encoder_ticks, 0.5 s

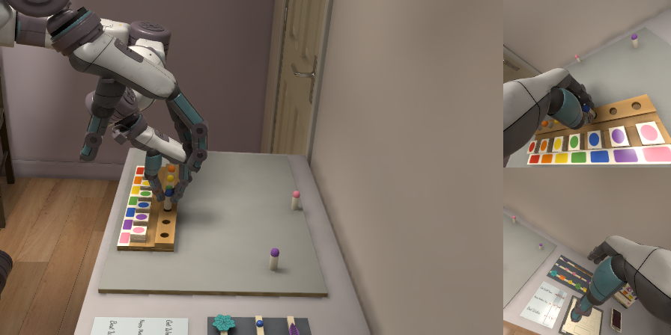R joints 42 94 14 108 90 -77 19, 616 -560 389, 0 0 -100, 100 0 0, 119, tips 21 -14 152, 30 130 154, 6 130 155. L joints 112 16 -92 115 46 -104 110, 628 -120 78, 0 0 -100, -96 -26 0, 7, tips 20 -45 153, 34 -72 155, 9 -71 154. Torso joints 386. Base. Camera 691 -1271 722, 10 89 -44, 99 -7 8
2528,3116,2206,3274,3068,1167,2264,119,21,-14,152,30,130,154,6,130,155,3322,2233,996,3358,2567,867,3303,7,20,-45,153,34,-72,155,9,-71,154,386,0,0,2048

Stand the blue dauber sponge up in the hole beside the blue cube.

2530,3112,2206,3273,3067,1164,2263,119,21,-14,152,30,130,154,6,130,155,3296,2265,1030,3358,2590,918,3295,0,22,-53,150,33,-66,153,9,-68,152,386,0,0,2048
